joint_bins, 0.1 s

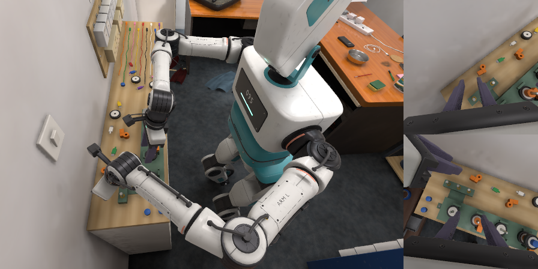R joints 92 16 -88 96 -102 89 -103, 487 -6 928, 26 2 -97, 7 -100 0, 62. L joints 95 30 -98 82 88 -57 15, 631 81 926, 39 -31 -87, -62 -78 0, 37. Torso joints 326. Base. Camera 460 404 1617, -23 -53 -82, -96 26 10

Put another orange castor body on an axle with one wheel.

127 142 127 136 128 128 126 124 123 116 128 117 125 130 130 74 128 128 128 128
